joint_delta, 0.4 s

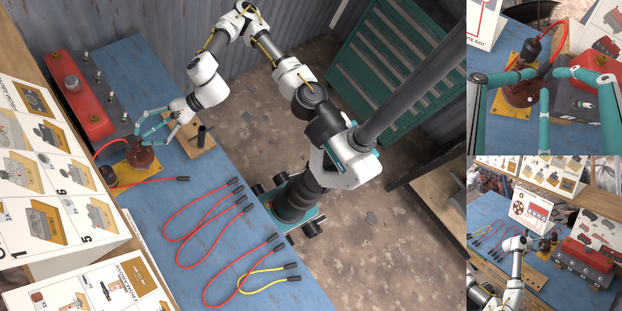R joints 89 89 -65 130 -120 66 -39, 579 -361 198, 82 -7 -57, -8 -100 0, 30, tips 0 -21 199, 19 11 199, -18 11 199. Torso joints 274. Camera 664 140 1218, -29 -28 -91, -87 47 13

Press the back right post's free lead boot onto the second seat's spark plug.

R603402498422685727499501t500500500i500500500m500500500 T502
